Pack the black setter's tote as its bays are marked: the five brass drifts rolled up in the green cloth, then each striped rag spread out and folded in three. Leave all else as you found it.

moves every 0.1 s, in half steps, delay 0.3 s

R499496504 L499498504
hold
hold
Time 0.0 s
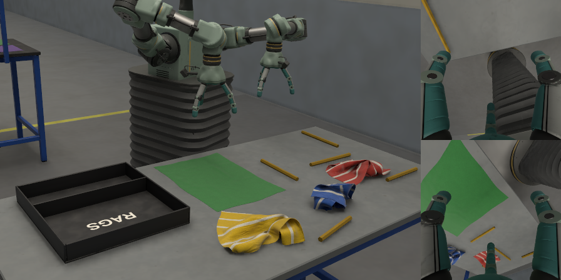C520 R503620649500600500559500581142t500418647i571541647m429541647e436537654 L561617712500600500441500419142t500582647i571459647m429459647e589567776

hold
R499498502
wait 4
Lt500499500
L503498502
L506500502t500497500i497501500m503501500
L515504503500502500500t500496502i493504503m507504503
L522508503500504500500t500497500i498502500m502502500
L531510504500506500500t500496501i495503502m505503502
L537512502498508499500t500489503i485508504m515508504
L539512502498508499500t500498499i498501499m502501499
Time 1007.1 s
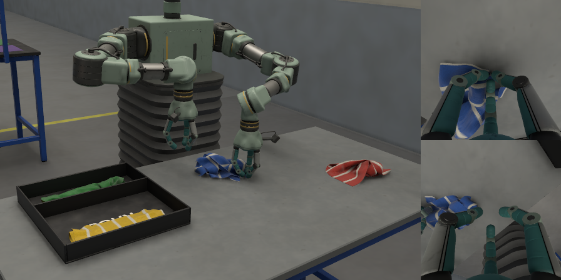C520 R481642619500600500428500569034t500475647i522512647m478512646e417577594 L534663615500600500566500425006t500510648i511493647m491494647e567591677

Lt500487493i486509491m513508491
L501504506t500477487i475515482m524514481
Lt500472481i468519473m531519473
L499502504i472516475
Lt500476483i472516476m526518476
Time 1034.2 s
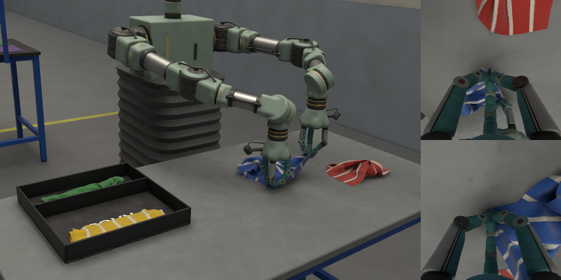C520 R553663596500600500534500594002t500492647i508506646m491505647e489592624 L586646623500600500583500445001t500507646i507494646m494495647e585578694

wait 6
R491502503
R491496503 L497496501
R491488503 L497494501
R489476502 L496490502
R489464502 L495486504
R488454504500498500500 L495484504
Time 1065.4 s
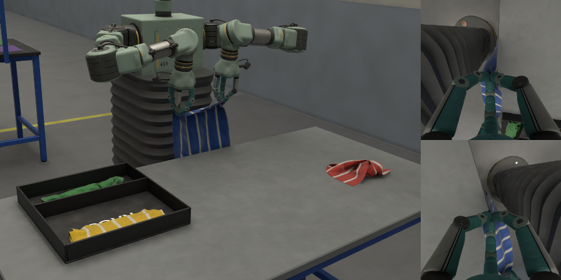C520 R477624650492599512514490599002t500492647i507506646m491505647e423577607 L515619678492599511591512459001t500507646i507494646m493495647e578568710

R526520464493502496500 L527522465492502495500
R525520466493502496500 L527524463493502496500
R525520466495502497500 L527522463495502497500
R526520467495502497500 L526524464497502498500
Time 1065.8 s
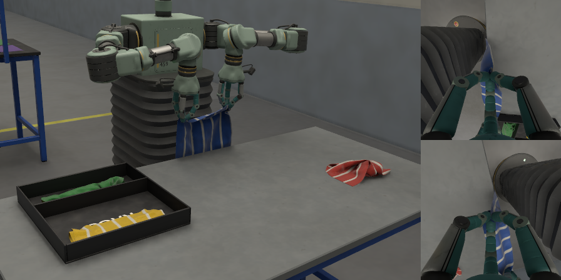C520 R481628644495600507515494599002t500492647i507506646m491505647e423577607 L520623672495600507590508458001t500507646i507494646m493495647e578569710

R525520466 L527522465497502498500
R525522466497502498500 L527524465497502498500
R523522468497502498500 L527524465497502498500
R523522468 L526524464497502498500
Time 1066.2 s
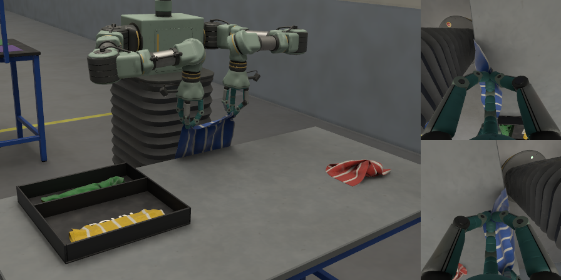C520 R486632638497600505516496599002t500492647i507506646m491505647e424579607 L524627665497600504590505457001t500507646i507494646m493495647e578570710

R523522468497502498500 L527524465
R523522468498504499500 L527526465497502498500
R525522469498504499500 L527524465
R525522469 L527524465497504498500
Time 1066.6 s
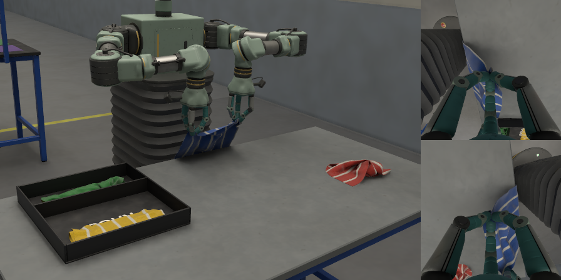C520 R490636633498600503517497599002t500492647i507506646m491505647e425580608 L529631659498600503589503455001t500507646i507494646m493495647e578572709

R525522469497502498500 L527524465
R523522468497502498500 L526524464
R523522468497502498500 L525524466498502499500
R523522468497502498500 L526524464497502498500
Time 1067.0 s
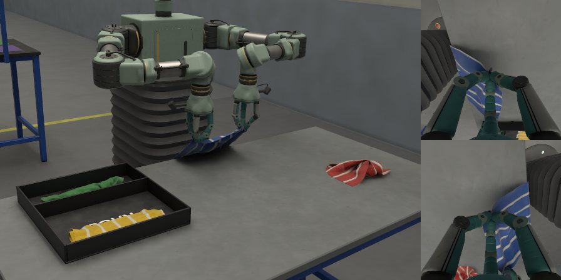C520 R494640627498600503518498598002t500492647i507506646m491505647e427582608 L533636653498600502589502454001t500507646i507494646m493495647e577574708

R523522468 L527524465497502498500
R525520466498502499500 L527524465497502498500
R525520466498502499500 L527524465
R525520466 L526524464498502499500
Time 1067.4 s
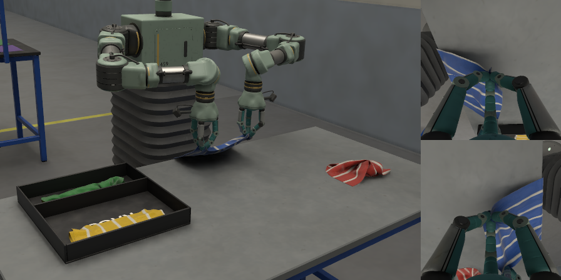C520 R498644621499600501519499598002t500492647i507506646m491505647e429584609 L538640647499600501588501453001t500507646i507494646m493494647e575576706

R526520467498502499500 L527524465498504499500
R526520467 L527522465497504498500
R525518466498504499500 L527522465
R523518468 L527522465497502498500
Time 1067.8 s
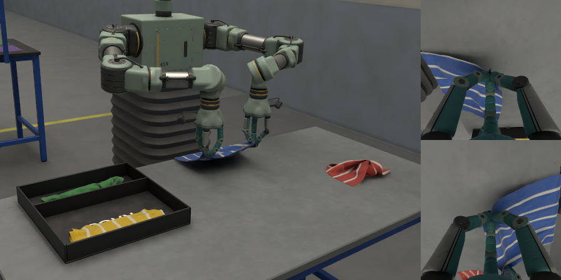C520 R502647615499600501520500598002t500492647i507506646m491505647e432585609 L542644641500600500588500452001t500507646i507494646m493494647e573578704

R525518466 L528522464
R523520468500502500500 L526522464498504499500
R526520467 L527522463
R525520466 L527522465497504498500
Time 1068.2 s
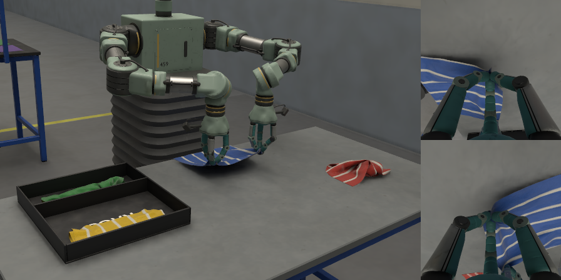C520 R507651609500600500522500598002t500492647i507506646m491505647e437587611 L548649634501600498587499450001t500507646i507494646m493494647e570581700

R525518466 L527522465
R525518466498502499500 L527522465497502498500
R526518467 L526522464
R525518466 L527522465497502498500
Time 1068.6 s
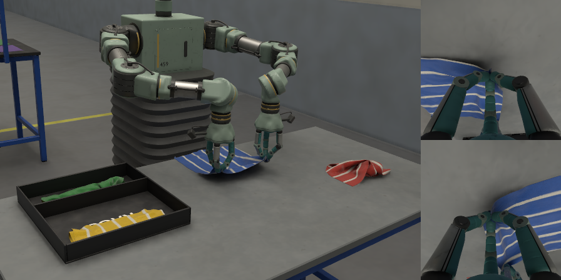C520 R512655603500600501523499597002t500492647i507506646m491505647e443589613 L552653627501600498586498449001t500507646i507494646m493494647e567583697

R523516468 L526522464
R522516469 L525520469
R519514474 L520518473498500496500
R515510481 L515512481
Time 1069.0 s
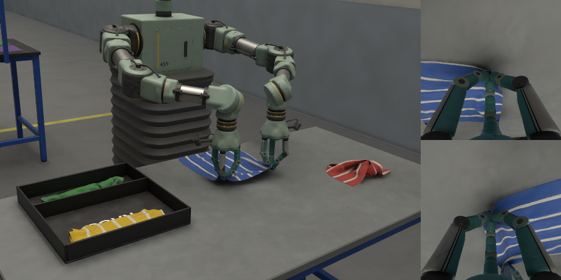C520 R516658598500600500523500597002t500492647i507506646m491505647e447590614 L556657622501600497585497448001t500507646i507494646m493494647e563585693

R508504488 L510508488
R505500496
R500498500
R499498502
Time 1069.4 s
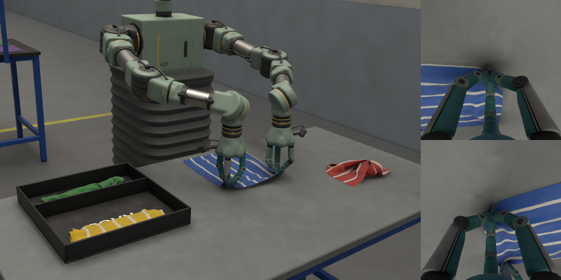C520 R519661593500600500524500597002t500492647i507506646m491505647e453591617 L560660616503600496585496447001t500507646i507493646m493494647e557588689

hold
hold
hold
hold
hold
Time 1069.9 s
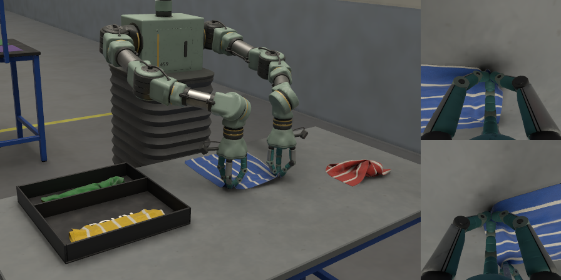C520 R520662592500600500524500597002t500492647i507506646m491505647e454591618 L561661615503600496585495448001t500507646i507493646m493494647e555588688

hold
Rt500526483m531482474 Lm530519473
Rt500522486i476485481m527484479 L499496504t500480488i476516481m525517479
Rt500509494i489492492m514492491 Lt500492495i488509492m512509491
R496496502t500498499i501499500m501500499 Lt500503500i501502499m499501499
Rt500495500i503500501m498501500 L499496504t500505500i503500500m496499499
R497496501t500496500i504501501m498502500 Lt500505500i504500500m496499499
Rt500495500i504502501m497503500 L499496504t500504501i504499501m495499500
Rt500497500m497502500 Lt500503501i503499501m496498501
R498494503t500498500i502501500 L499496504t500503500i503498500
